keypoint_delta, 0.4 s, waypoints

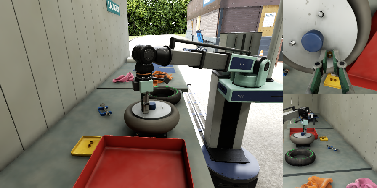R 6 305 616, 0 100 0, 26 0 -97, 12. Base. Camera 429, -1 36 93, 100 3 0

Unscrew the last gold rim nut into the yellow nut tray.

R500501500503501488497501511 B500500500
